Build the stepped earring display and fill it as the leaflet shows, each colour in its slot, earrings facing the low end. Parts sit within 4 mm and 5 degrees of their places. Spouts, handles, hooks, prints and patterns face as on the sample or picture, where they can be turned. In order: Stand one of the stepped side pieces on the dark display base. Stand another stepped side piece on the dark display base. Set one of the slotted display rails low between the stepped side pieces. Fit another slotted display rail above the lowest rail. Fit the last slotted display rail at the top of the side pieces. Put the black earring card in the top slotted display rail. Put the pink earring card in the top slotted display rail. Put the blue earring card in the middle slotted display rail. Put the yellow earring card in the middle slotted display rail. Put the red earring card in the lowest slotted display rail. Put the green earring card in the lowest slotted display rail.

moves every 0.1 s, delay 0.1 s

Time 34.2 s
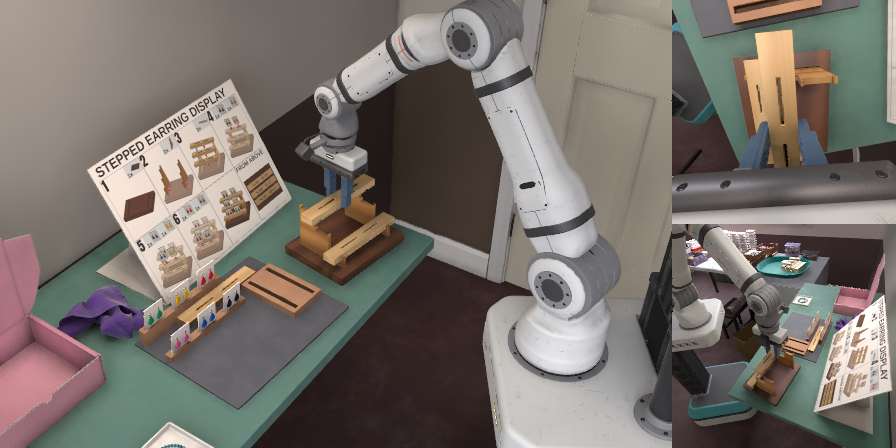C537 R500744593500600499425500566029e552629542

R503518504
R501509501
hold
hold
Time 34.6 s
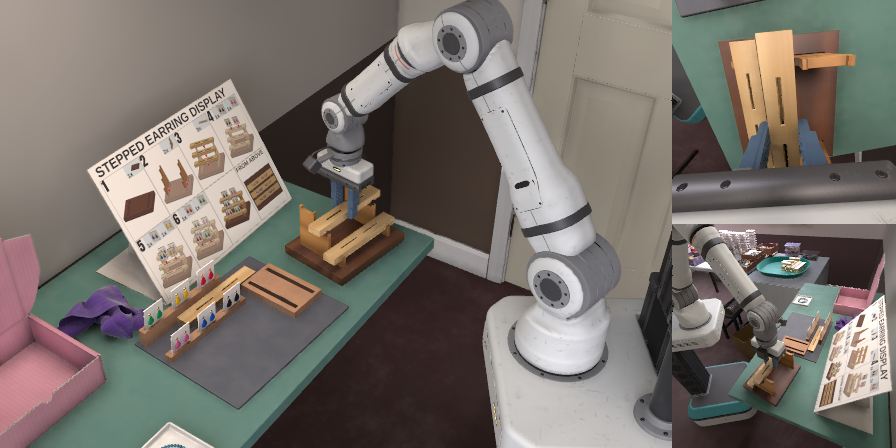C537 R502753597500600500425500566029e550632547

hold
R500500500500501500500
R500501499
R500503499
R500506500
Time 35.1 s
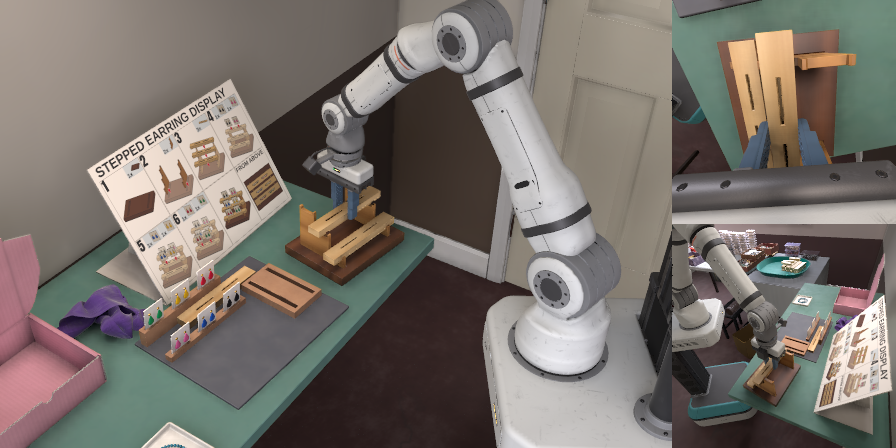C537 R502753596500600500426500567029e550633547

R500508500
R500509500
R500511500
R500513500
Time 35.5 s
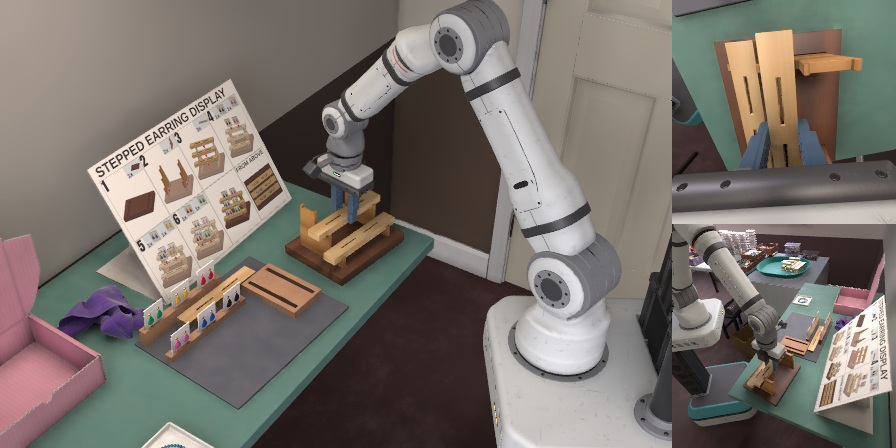C537 R502755596499600499425500567029e549634548

R500509500
R500504500
R500503500
hold
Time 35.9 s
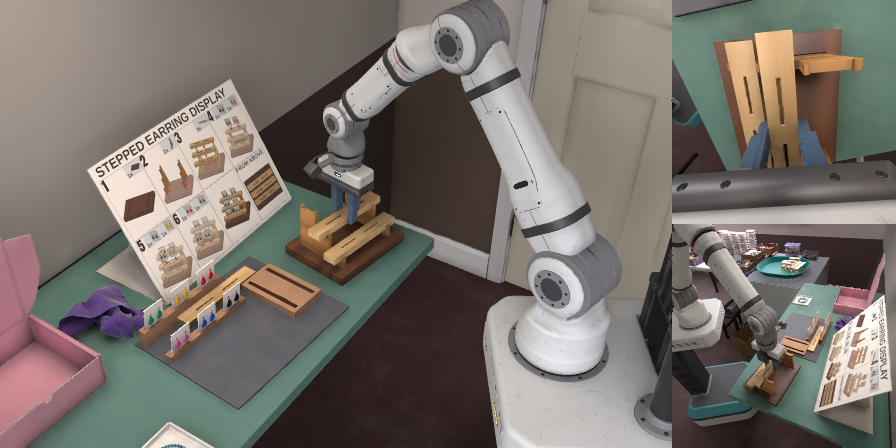C537 R502756596499600499425500567029e549634548

hold
R500506500502500499500
R500509500502500498500
R500513500
R500516500
hold
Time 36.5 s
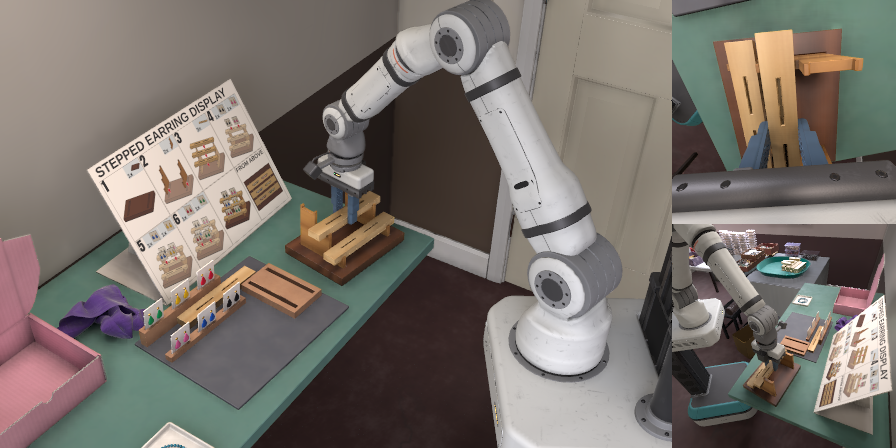C537 R502756597499600499425500567029e549634548

hold
R500510500
R500505500
R500504500
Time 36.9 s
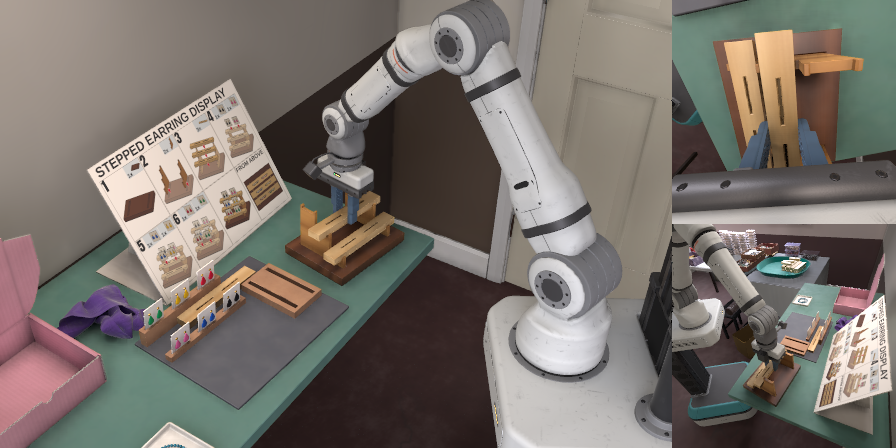C537 R502756597500600500425500567029e549634548

hold
hold
R500504500501500499511
hold
hold
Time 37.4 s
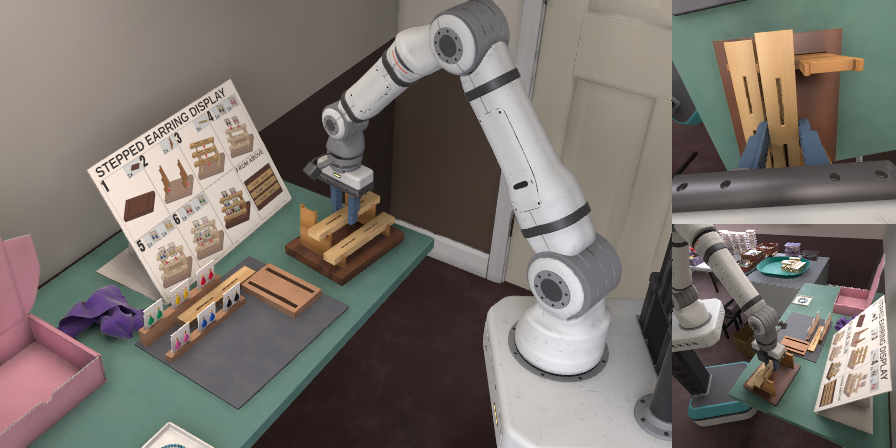C537 R502756596500600500425500567036e549634548

hold
R501494500
R501485500
R500479500
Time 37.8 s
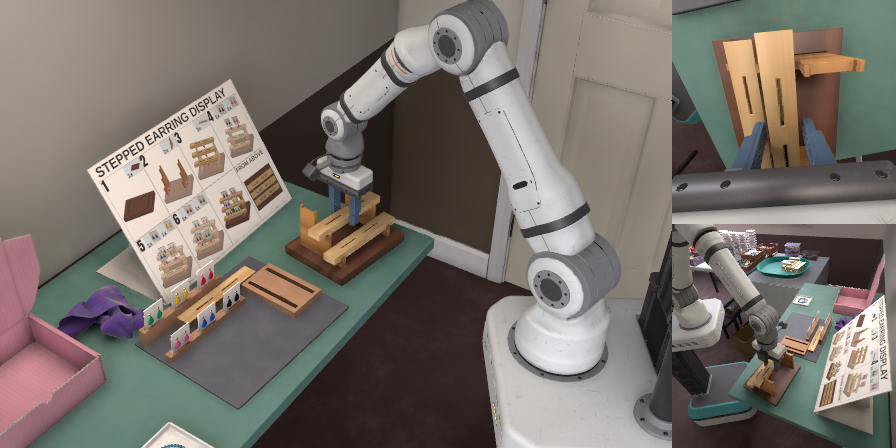C537 R502755596501600501425500567040e549634548

R499477499
R495479495500500500460
R489482489
R484487483
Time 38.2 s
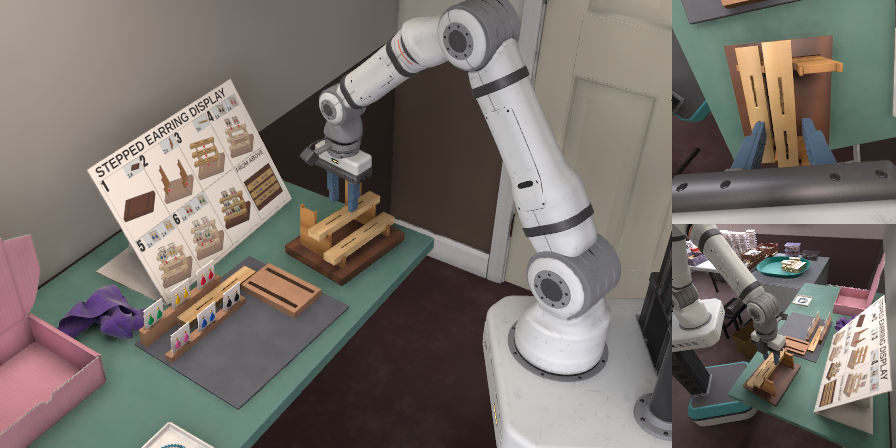C537 R500746595500600501426500567037e552630544

R481491480499500501500
R484496482
R489500487
R493505492
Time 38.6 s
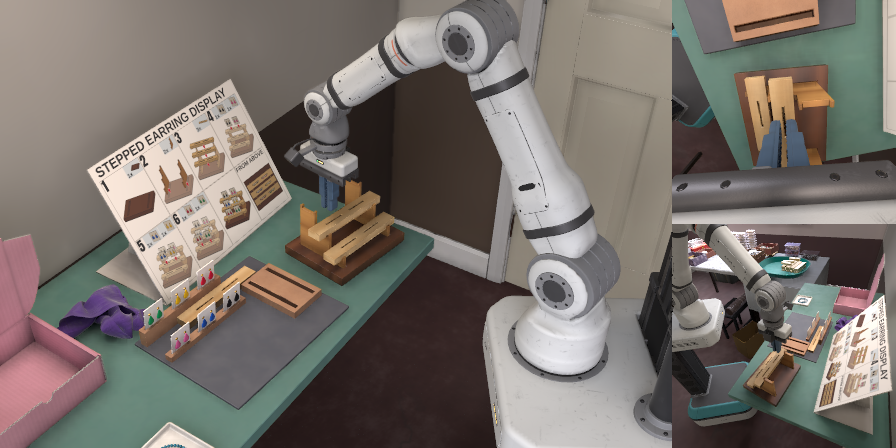C537 R493742587500600500425500567001e550628539

R497511497
R500514500
R501515500
R500512500
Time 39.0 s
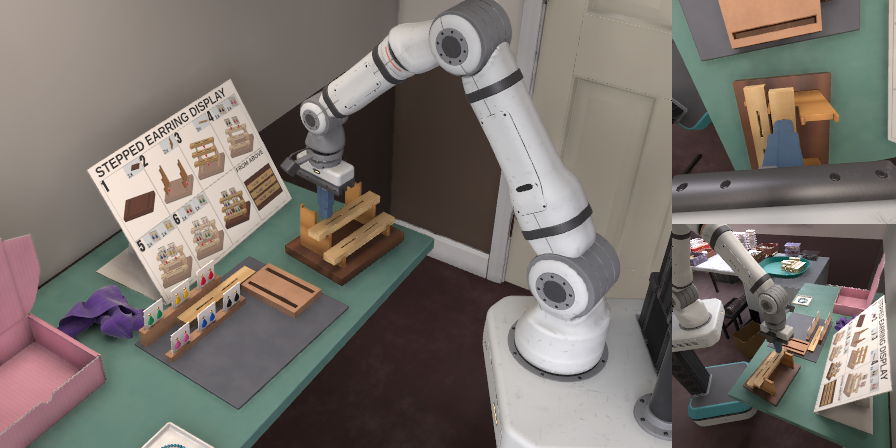C537 R492747586500600500425500567000e548630539

hold
hold
hold
R500500500
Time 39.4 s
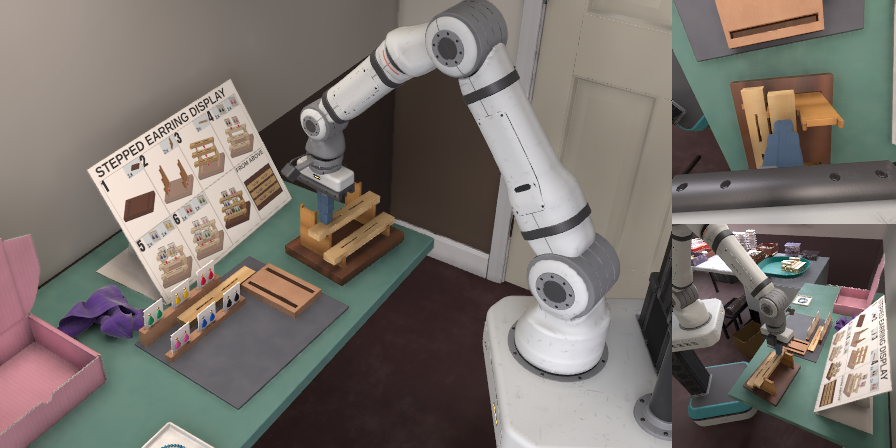C537 R492750586500600500425500567000e547631540

R500502500
R501506500
R501508500
R501510500
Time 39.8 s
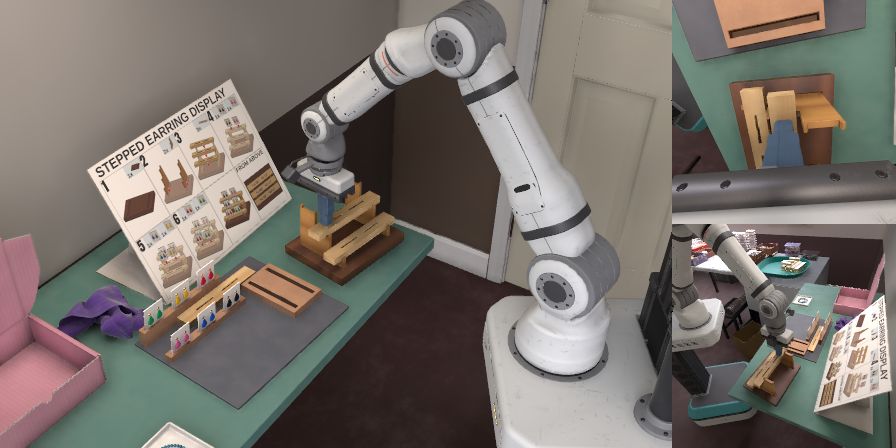C537 R492751586499600500425500567000e546631541

R500510499
R500514499
R500515499
hold
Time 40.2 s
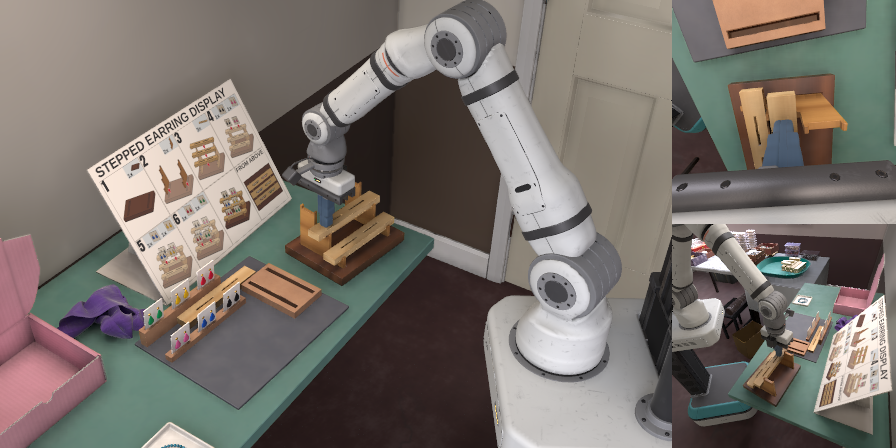C537 R492752586498600500425499567000e546632541

R501512500
R501507500
R501501500
R501495500
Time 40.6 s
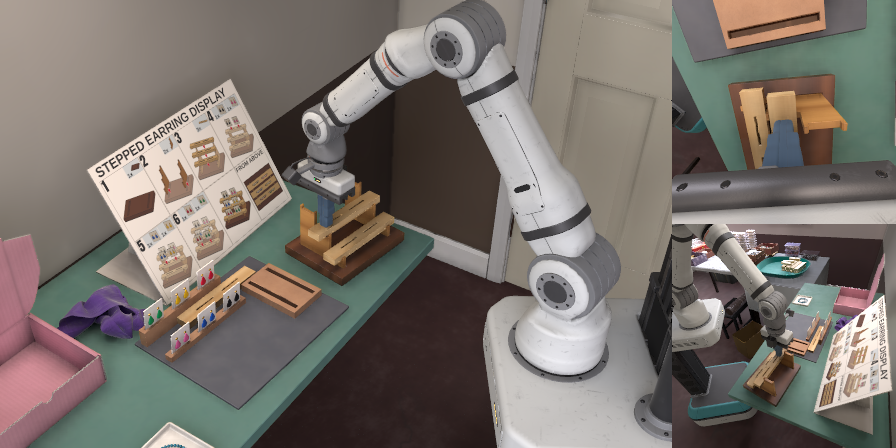C537 R492752586499600500425499567000e546632541

R501492500
R500494500
hold
hold
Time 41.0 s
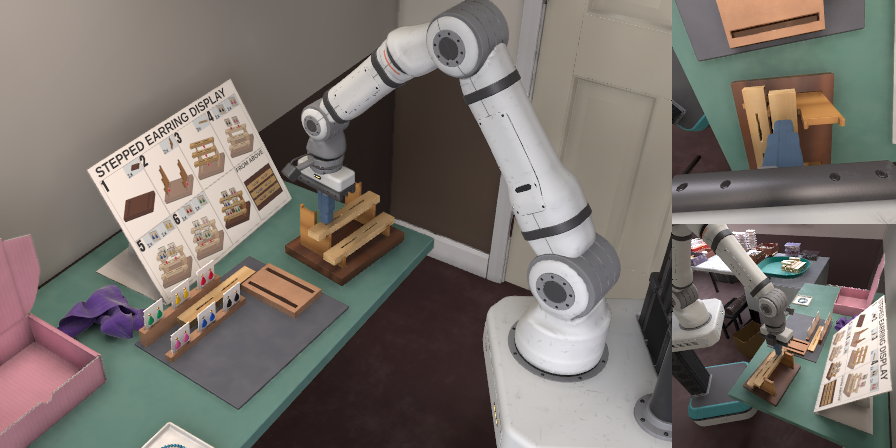C537 R493750586499600500425500567000e547631540

hold
R500490500
R499482501
R494480503
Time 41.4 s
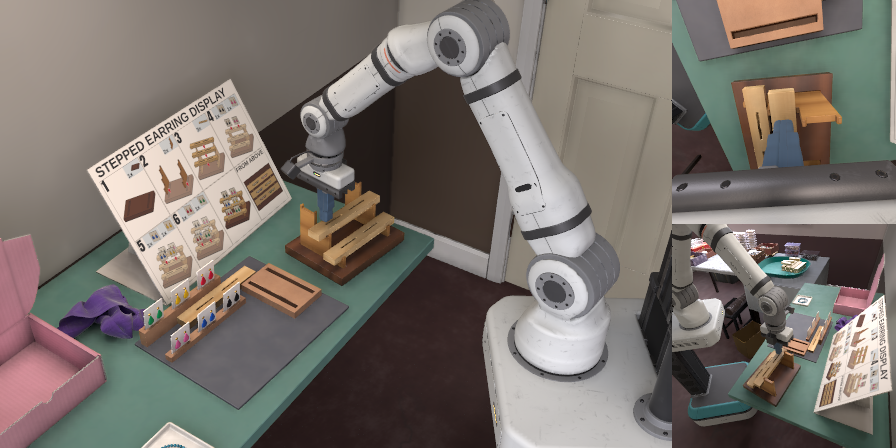C537 R492747586499600500425500567000e548630540

R488485506
R483492509
R481498510
R485504508
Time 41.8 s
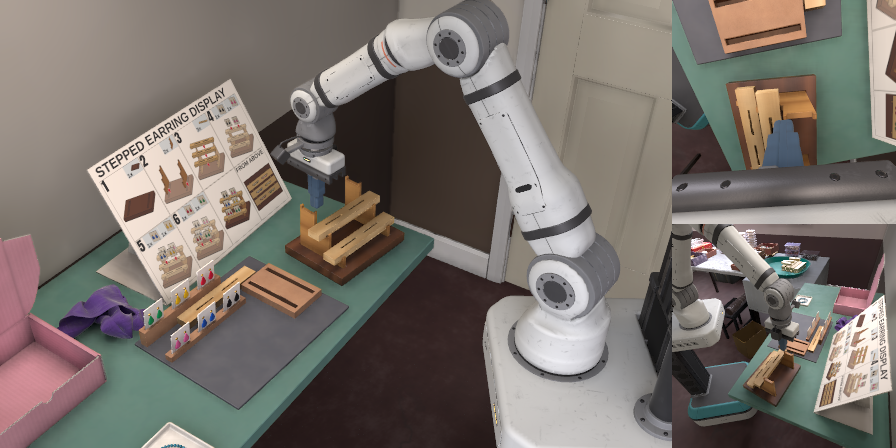C537 R487741589500600500426500567000e547630540

R491509505
R497511502
R499511500
R500510500
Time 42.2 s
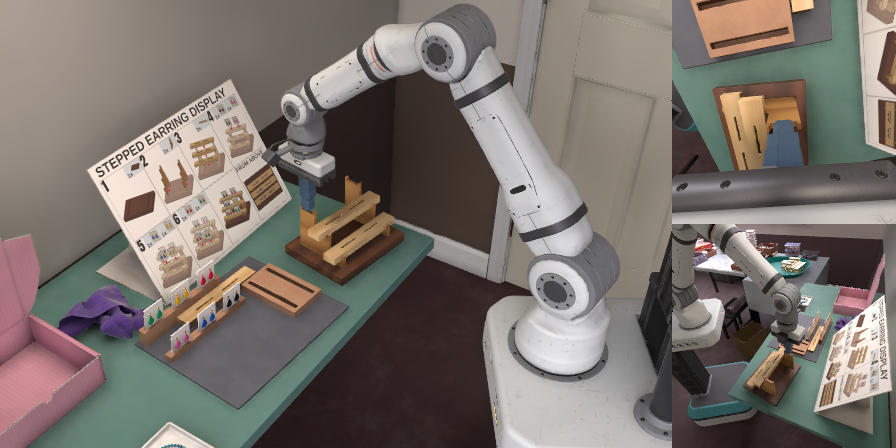C537 R483745591500600500425500567000e543634542

R500509500
R501508500
R501510500
R500511500
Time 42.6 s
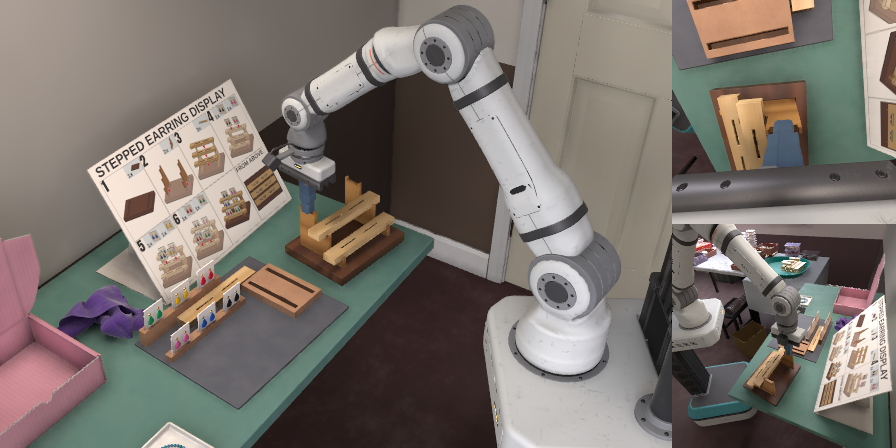C537 R483747590499600500425499567000e542635543

R500512499
R499512499
R499512498
R499512498
R499512499
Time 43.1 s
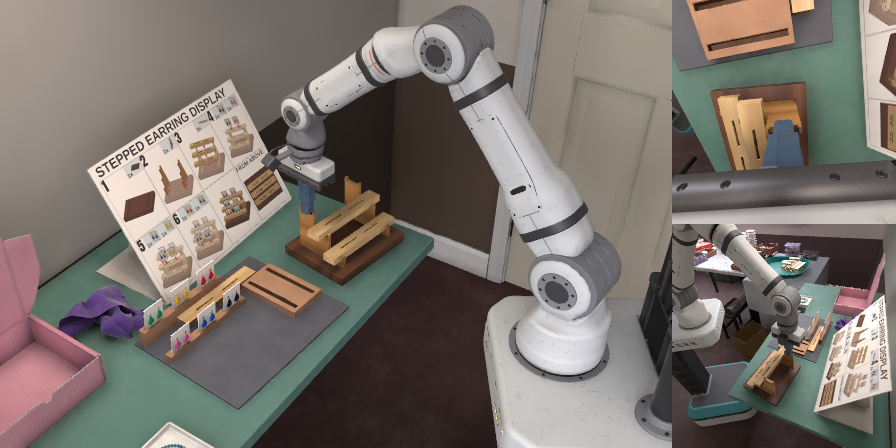C537 R483747590499600500425499567000e542635543

hold
hold
R500508500
R500504500
R500498500
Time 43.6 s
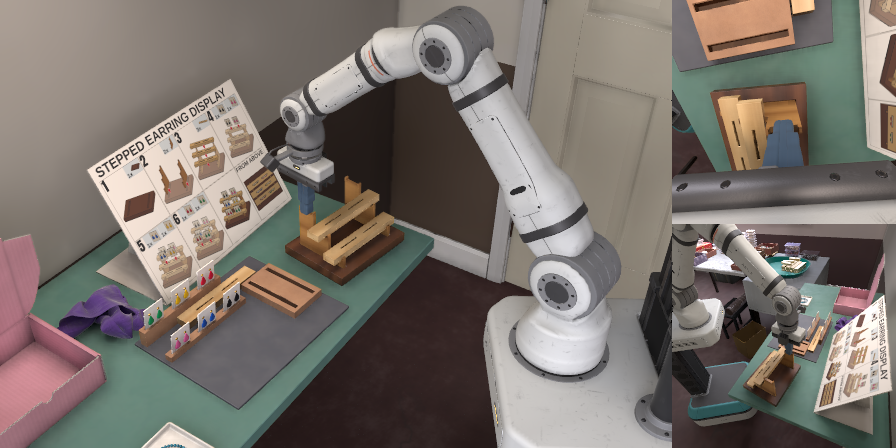C537 R483747590499600500425499567000e542635543

R500492499500501500540
R502485497500509500540
R504483495500520500540
R506485493500533500540
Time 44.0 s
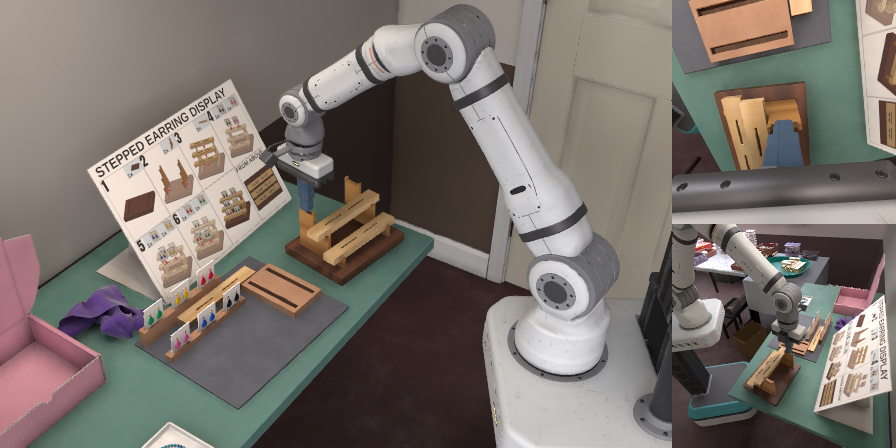C537 R483744589500600500429500571000e543633541

R507489490500544500540
R508494488500551500540
R509499487500554500532
R509504487500555500500
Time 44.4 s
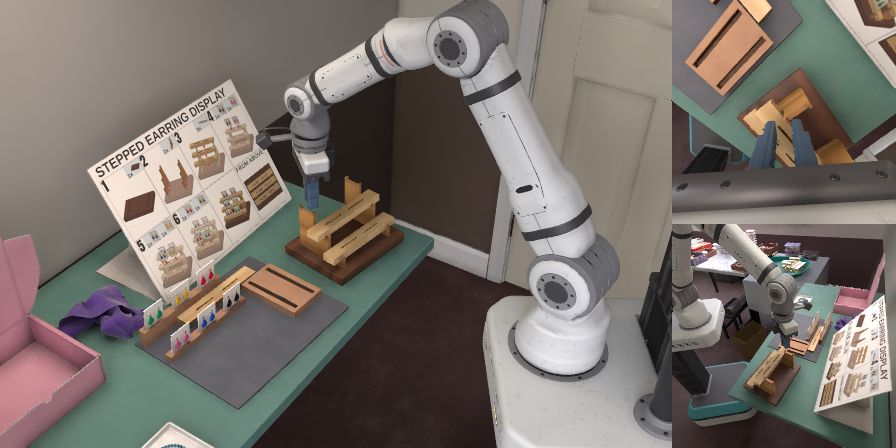C537 R486739585500600500483500598021e547629538

R510510487500554500500
R509516488500550500500
R508520490499544500500
R506519492499534500500
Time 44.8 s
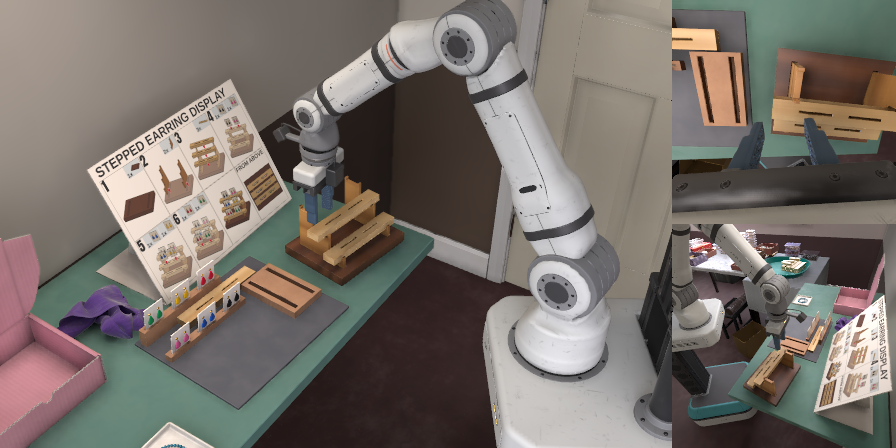C537 R490743580500600500558500582044e549628535

R504515495500525500500
R502508497500513500500
R501503499500504500500
hold
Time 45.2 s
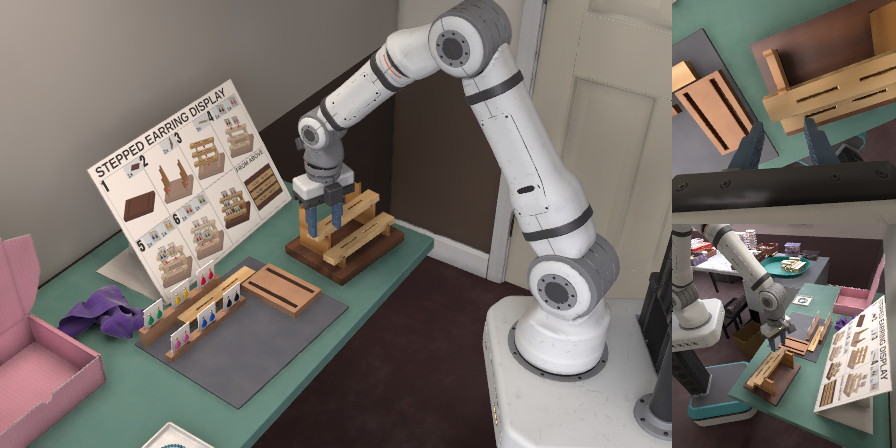C537 R492749577500600500584500554044e547629536

hold
R500502500
R500505500
R500510500
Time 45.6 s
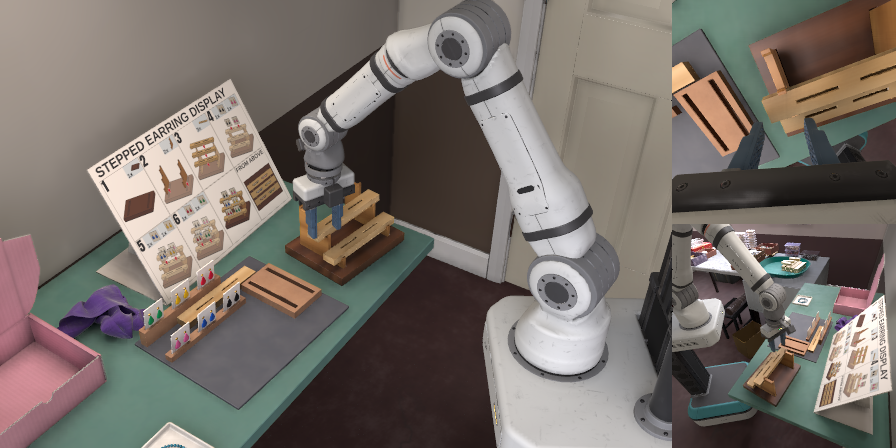C537 R492750577500600500584500554044e547629536

R500514500
R501515500
R501514500
R500510500
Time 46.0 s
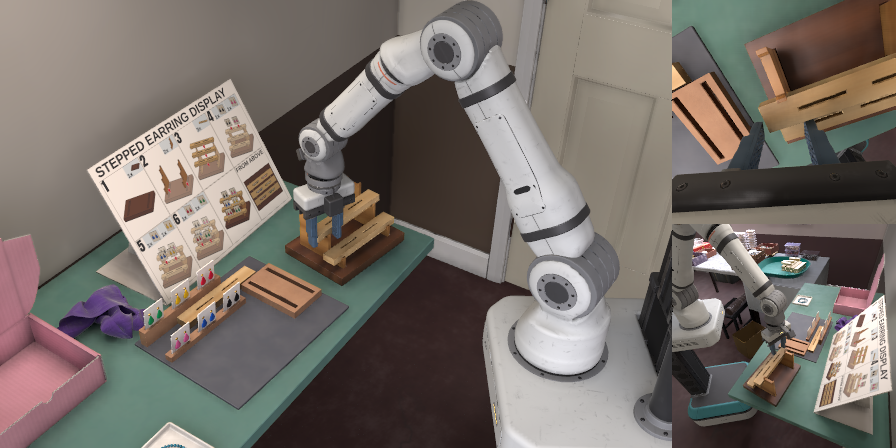C537 R492756577500600500584500554044e545631538

R499505500
R500502500
hold
hold
R500500500500500500491
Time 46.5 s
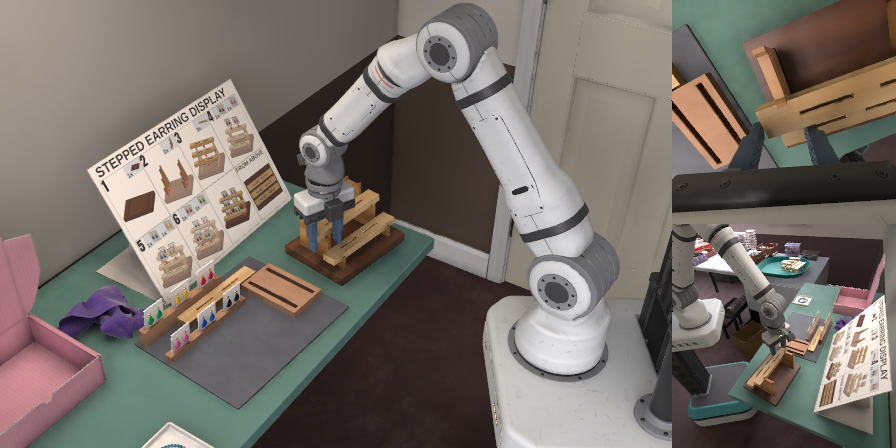C537 R492758577500600500584500554044e543632539

hold
hold
hold
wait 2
R500500500500500500495
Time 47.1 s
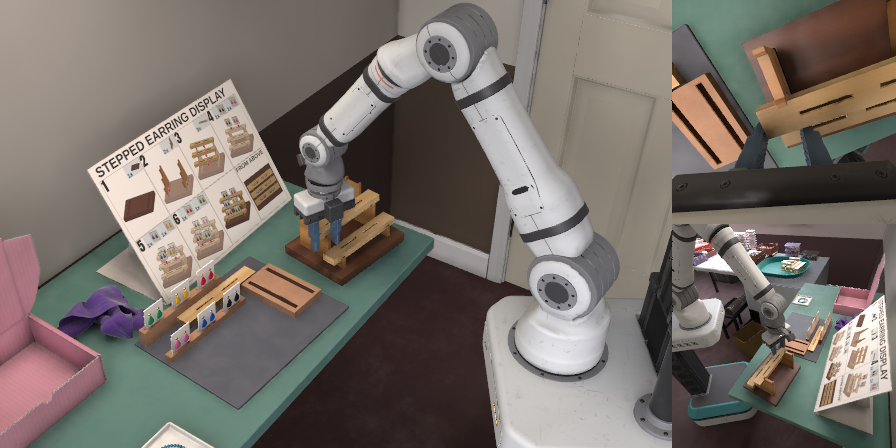C537 R492758577500600500584500554035e543632539

hold
R500500501
hold
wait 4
R500500500500500500508
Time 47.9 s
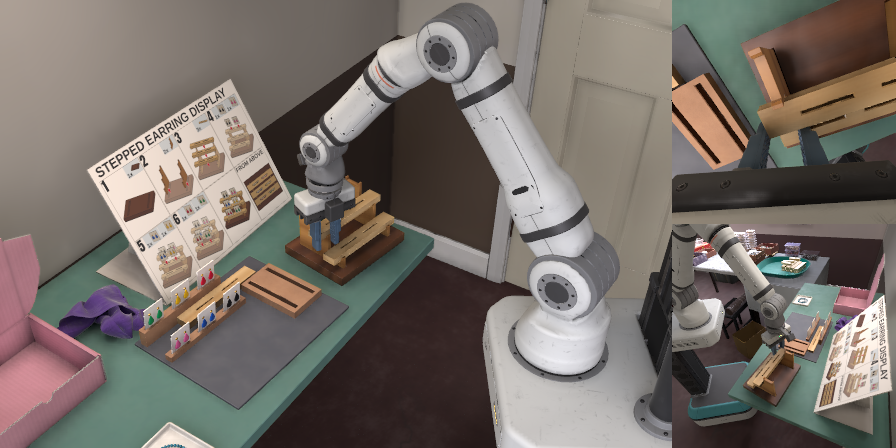C537 R492758578500600500584500554030e543632539

hold
hold
hold
R500496500
R500491500
